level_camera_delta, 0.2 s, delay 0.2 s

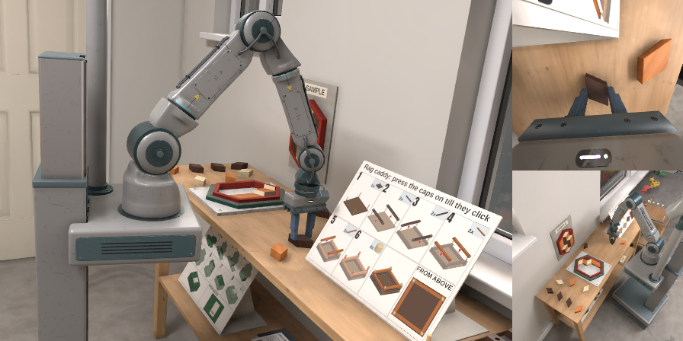R 175 553 1355, 0 100 1, -88 1 -48, 38. Base. Camera 585, 2 27 96, 100 -9 0

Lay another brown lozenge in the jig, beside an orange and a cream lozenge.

R494452517500487500491
